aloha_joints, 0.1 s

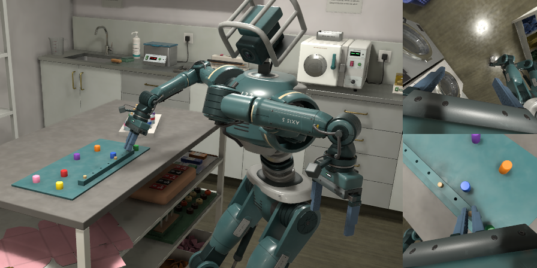R joints 83 100 -100 123 -106 50 17, 377 -421 42, 43 8 -90, 19 -98 0, 10. L joints 109 13 79 112 70 89 53, 164 571 203, 0 0 -100, 0 -100 0, 110. Torso joints 384. Base. Camera 817 1320 706, -38 -87 -32, -92 39 4
[1.910, 0.233, 1.379, 1.954, 1.224, 1.546, 0.927, 1.00, 1.441, 1.748, -1.745, 2.149, -1.853, 0.865, 0.293, 0.09, 0.384, 0.000, 0.000, 0.000]

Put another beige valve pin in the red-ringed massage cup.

[1.910, 0.234, 1.379, 1.954, 1.225, 1.546, 0.926, 1.00, 1.450, 1.758, -1.723, 2.159, -1.833, 0.891, 0.284, 0.00, 0.384, 0.000, 0.000, 0.000]
